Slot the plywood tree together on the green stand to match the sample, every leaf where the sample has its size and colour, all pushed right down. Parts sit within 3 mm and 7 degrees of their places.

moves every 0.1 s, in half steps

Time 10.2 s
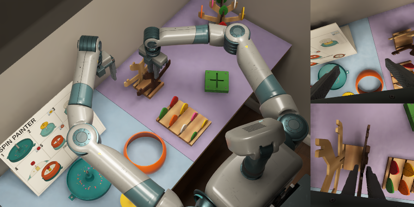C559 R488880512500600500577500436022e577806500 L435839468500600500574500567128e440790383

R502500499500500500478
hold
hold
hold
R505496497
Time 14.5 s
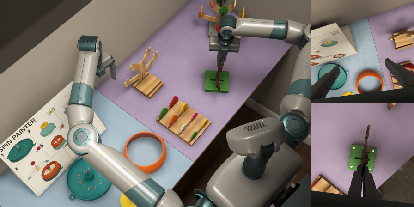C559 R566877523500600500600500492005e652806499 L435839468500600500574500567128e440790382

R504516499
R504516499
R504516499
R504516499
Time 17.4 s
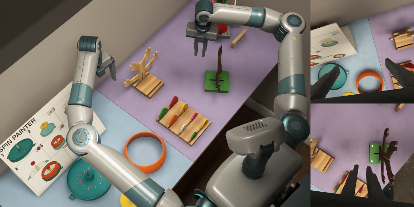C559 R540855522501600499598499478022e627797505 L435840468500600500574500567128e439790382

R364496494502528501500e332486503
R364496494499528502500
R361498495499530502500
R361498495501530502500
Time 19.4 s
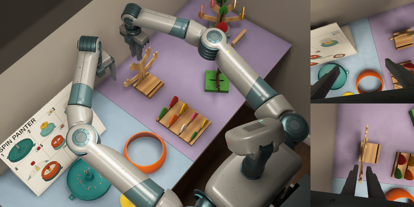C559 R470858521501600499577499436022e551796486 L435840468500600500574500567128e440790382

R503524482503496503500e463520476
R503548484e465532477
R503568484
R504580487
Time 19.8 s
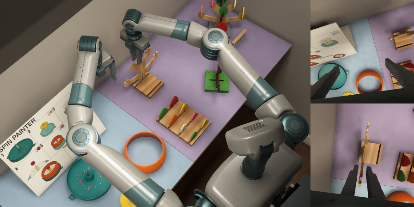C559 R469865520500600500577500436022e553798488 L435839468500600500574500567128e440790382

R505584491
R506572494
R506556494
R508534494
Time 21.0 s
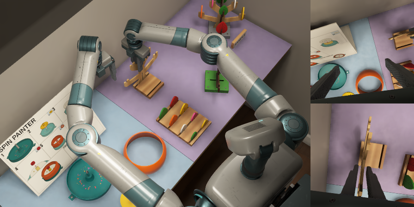C559 R469878520500600500577500436022e553807489 L435840468500600500574500567128e440790382

R504500487
hold
hold
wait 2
R507502492500498500478
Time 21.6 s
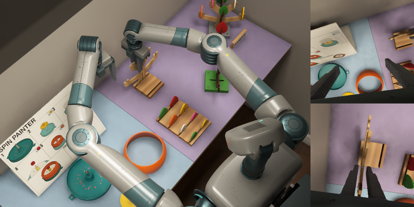C559 R469878520500600500577500437022e554806489 L435840468500600500574500567128e440790382

hold
hold
hold
R505490491
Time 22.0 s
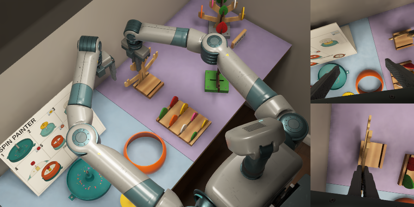C559 R469878520500600500577500437005e554806489 L435840468500600500574500567128e440790382

R505468491
R511436493500504500500
R521404492500512500500e472458475
R542386492500520500500
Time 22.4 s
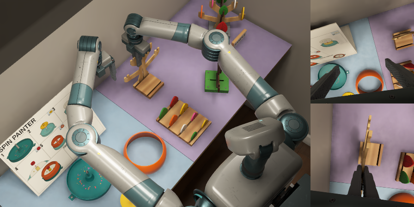C559 R471867520500600500574500433006e555802489 L435840468500600500574500567128e440790382

R565386493500526500500
R592398495500530500500
R609416498500534500500
R623428502498536499500e583468530
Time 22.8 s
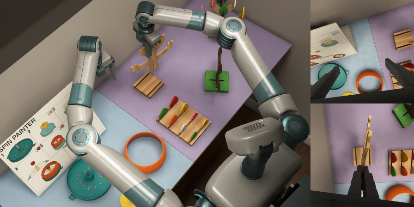C559 R485850520499600502561502421006e569791496 L435840468500600500574500567128e440790382

R630436504498538499500
R634444506498540499500
R637448504498542499500 L505500497
R639454505498542499500
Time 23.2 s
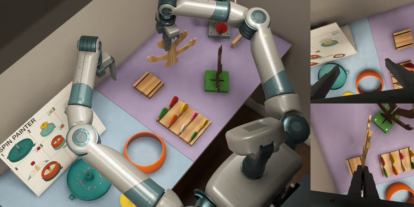C559 R503842521499600502544502410006e591786502 L435840468500600500574500567128e439790382

R639458505498542499500
R641462505498540499500e588492508
R642464506498540499500
R642468506498538499500
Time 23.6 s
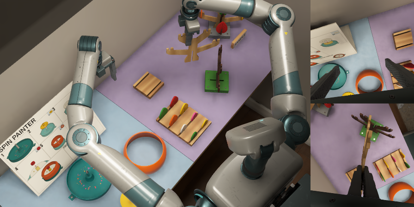C559 R529834522499600502519502402006e613784503 L435840468500600500574500567128e439790382

R644474507499538498500
R641486505497534497500
R634500506497532497500
R614516504498526499500e565520493
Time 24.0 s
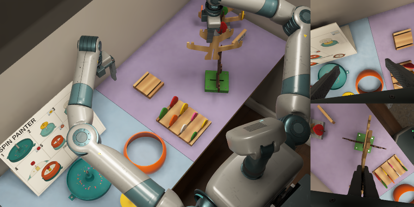C559 R551831523500600501500501400006e633785502 L435839468500600500574500567128e439790382

R583528502498520499500
R548530500
hold
R508510500500502500500
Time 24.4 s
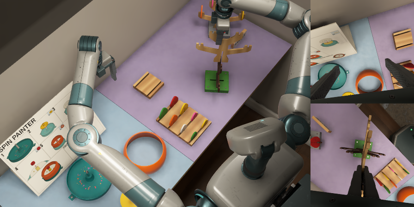C559 R559835523500600500493500400006e643788500 L435839468500600500574500567128e439790382

hold
R504502499
hold
hold
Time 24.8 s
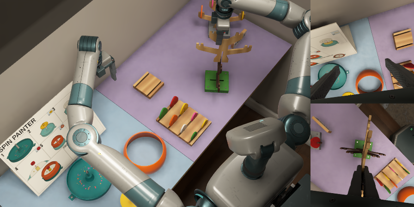C559 R559836523500600501492501400006e643789500 L435839468500600500574500567128e439790382

hold
R504500501
R503502503
hold
R504502501
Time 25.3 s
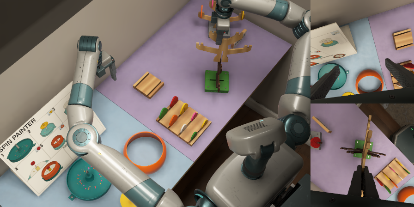C559 R559836523500600501492501400006e643789500 L435839468500600500574500567128e439790382

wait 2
R503510497
R503520497
R503536497
R504552499
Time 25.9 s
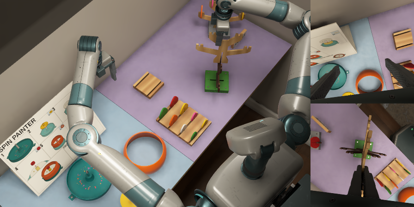C559 R559837523500600501493501400006e643790500 L435839468500600500574500567128e439790382

R504574499
R504588499
R504588499e473530513
R504574499e474522511
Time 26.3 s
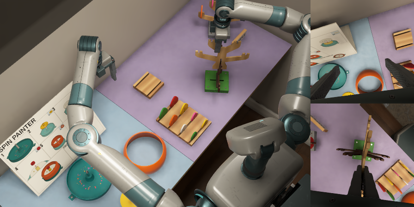C559 R559849523500600501492501400006e645795500 L435839468500600500574500567128e439790382

R502560499
R504552499
R504560499
R504572499
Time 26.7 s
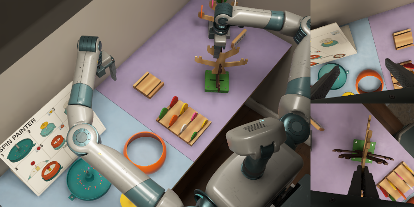C559 R559861523500600501492501400006e646798500 L435839468500600500574500567128e439790382

R504574499
R502562499
R502538499
hold
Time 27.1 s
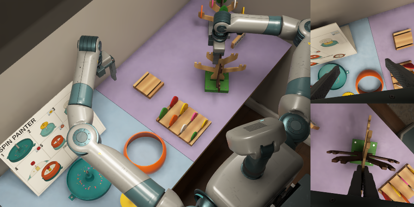C559 R559871523500600501493501400006e646802501 L435839468500600500574500567128e439790382

hold
hold
R504502499498502499500
R504504501
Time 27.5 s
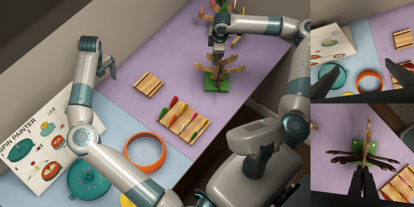C559 R559872523500600500492500400006e646803501 L435839468500600500574500567128e439790382

R504508501
R502512499
R502514499
R502516499
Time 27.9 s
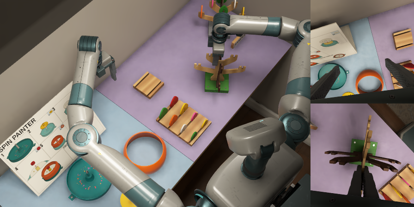C559 R559873523500600500492500400006e646803501 L435839468500600500574500567128e439790382

R504516499
R504516499
R504516499
R504514499
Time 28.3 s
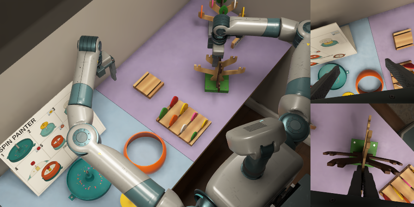C559 R559876523500600500492500400006e646804501 L435839468500600500574500567128e439790382

R504516499
hold
hold
R502502499 L505502497
hold
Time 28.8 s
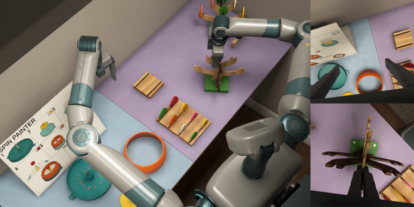C559 R559877523500600500492500400006e645805501 L435839467500600500574500567128e439790382

hold
L505500497
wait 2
R504502499500500500516
hold
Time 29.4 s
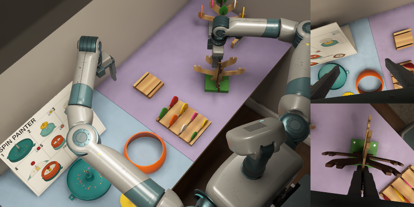C559 R559877523500600500492500400006e645805501 L435840467500600500574500567128e439790382

hold
hold
R502498499
R502482499
R502458499
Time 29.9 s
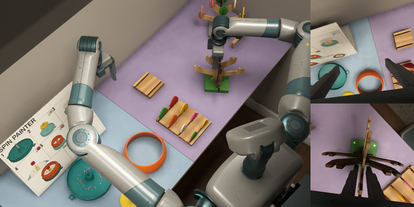C559 R559877523500600500492500400022e645805501 L435840467500600500574500567128e439790382

R504424499
R504396499
R501376496500494500500
R497370491498484499500e456452507
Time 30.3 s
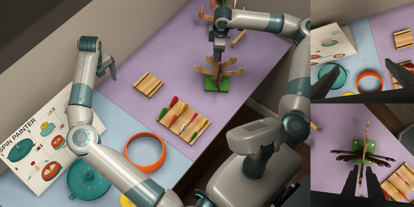C559 R559864523500600500492500400022e645800501 L435840467500600500574500567128e439790382

R483382474498476499500e443450510
R467402457498468499500e434454511
R448448432500464500500e420468515
R434492415500458500500
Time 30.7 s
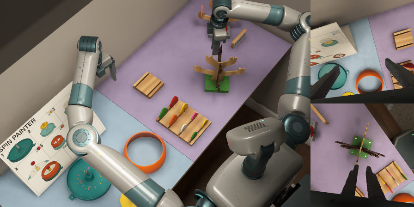C559 R554844517500600500509500400022e640792501 L435839467500600500574500567128e439790382

R428536407500456500500
R430562407498454499500
R435576413498454499500
R438584416498452501500e403532516
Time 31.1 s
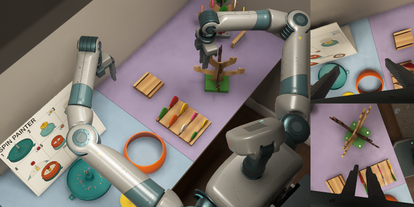C559 R542852502501600500534500406022e629793504 L435840467500600500574500567128e439790382

R439588419499452502500e404536514
R441592419499452502500e400540511
R442596422499454502500e399546509
R447602427499458502500e402552506
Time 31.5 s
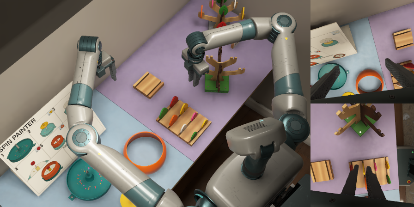C559 R531867489501600500558499419022e617799506 L435840467500600500574500567128e439790382

R456604438499462502500e415554503
R467604452499466502500
R480588469499474502500
R491570483499480502500
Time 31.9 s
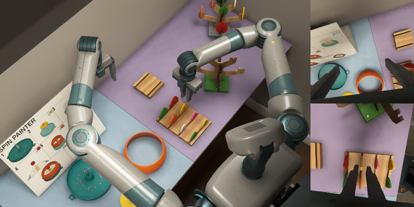C559 R524884481501600500574499432022e607807506 L435840467500600500574500567128e439790382

R498542493
hold
hold
hold
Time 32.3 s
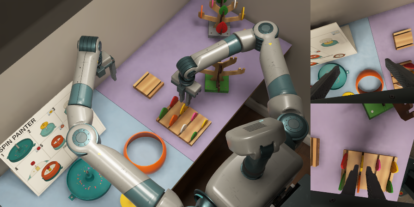C559 R524889480500600500577500436022e606810506 L435839467500600500574500567128e439790382

R502512501
R500524500
R500542500
R501550498
